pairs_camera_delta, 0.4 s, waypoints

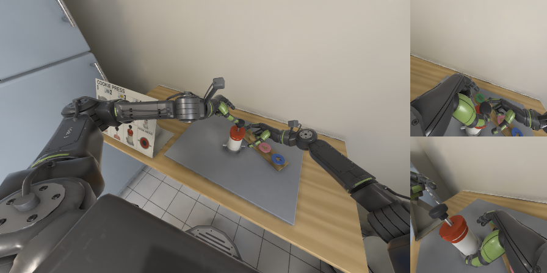R 197 3 640, -84 40 36, -8 -75 65, 82, tips 15 -1 124, 24 95 126, 7 95 125, -10 40 66, -21 39 60. L 111 -89 528, 79 38 49, 4 76 -65, 40, tips 15 -9 124, 15 -84 125, 6 -44 74, -10 -40 66, -21 -39 59. Base. Camera 586, 0 -65 -76

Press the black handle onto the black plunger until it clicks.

R: position x=+58 y=-40 z=-40 rotation rx=+0.0 ry=-0.1 rz=+0.0 grip=+1 thumb thumb_x=+0 thumb_y=+0 thumb_z=+0 index index_x=+0 index_y=+0 index_z=+0 middle middle_x=+0 middle_y=+0 middle_z=+0 ring ring_x=+0 ring_y=+0 ring_z=+0 little little_x=+0 little_y=+0 little_z=-1 | L: position x=-55 y=-28 z=-35 rotation rx=-0.1 ry=+0.0 rz=+0.1 grip=-1 thumb thumb_x=+0 thumb_y=+0 thumb_z=+0 index index_x=+0 index_y=-1 index_z=+0 middle middle_x=+0 middle_y=+0 middle_z=+0 ring ring_x=+0 ring_y=+0 ring_z=+0 little little_x=+0 little_y=+0 little_z=+0 | base forward=+0 left=+0 turn_left=+0.0
